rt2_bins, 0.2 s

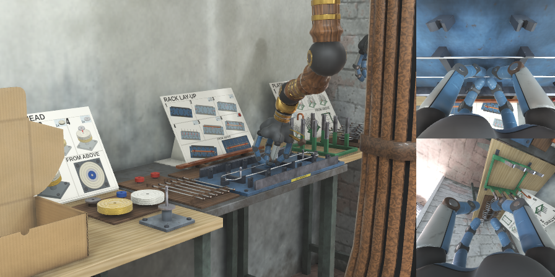R 501 -377 1128, 31 -10 -95, 93 -19 32, 44, tips 0 -32 179, 31 0 178, 0 31 178, -31 0 178. L 489 123 837, 33 11 -94, -85 47 -24, 12, tips 0 18 173, 14 3 174, -1 -13 173, -13 0 174. Base. Camera -1326 1398 1353, 85 -48 -19, -49 -87 0

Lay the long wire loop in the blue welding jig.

0 128 128 128 128 128 128 198 128 128 128 128 128 128 128 128 128 128 128 128 125 127 136 128 128 128 222 128 132 133 136 125 132 129 120 133 120 128 132 128 128 128
